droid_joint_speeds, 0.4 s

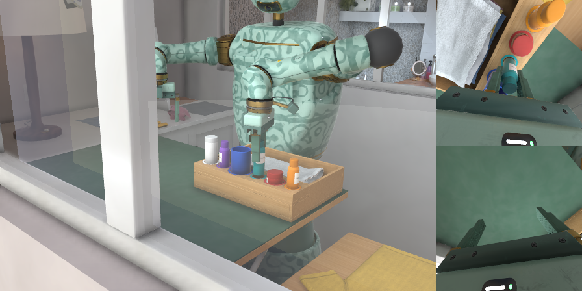R joints 88 51 -80 121 127 -118 54, 404 -208 150, 0 0 -100, -82 57 0, 110. L joints 123 56 -124 125 122 -87 25, 389 255 138, -1 0 -100, 90 44 -1, 29. Torso joints 347. Base. Camera 1199 1058 517, -61 -73 -30, -77 64 1

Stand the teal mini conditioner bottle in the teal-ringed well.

[0.00, 0.00, 0.00, 0.00, 0.00, 0.00, 0.00, 0.00, -0.01, 0.00, 0.00, 0.00, -0.01, 0.01, 0.00, 0.76, 0.000, 0.000, 0.000, 0.000]
